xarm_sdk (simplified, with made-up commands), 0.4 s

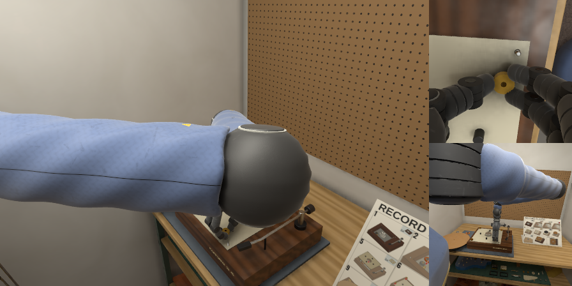R 659 -429 122, -1 0 -100, -96 27 1, 12, tips 0 -17 176, 15 17 177, -15 16 178. Base. Camera 122 -862 796, 67 58 -47, 63 -77 -5
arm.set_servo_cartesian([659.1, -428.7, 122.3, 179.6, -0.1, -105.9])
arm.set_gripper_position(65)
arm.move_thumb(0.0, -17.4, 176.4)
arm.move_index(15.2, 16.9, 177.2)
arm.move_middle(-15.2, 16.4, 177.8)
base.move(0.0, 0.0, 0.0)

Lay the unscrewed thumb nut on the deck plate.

arm.set_servo_cartesian([658.8, -428.2, 112.3, 179.8, 0.1, -105.8])
arm.set_gripper_position(0)
arm.move_thumb(0.0, -4.5, 171.2)
arm.move_index(15.2, 8.8, 174.3)
arm.move_middle(-15.2, 7.7, 174.5)
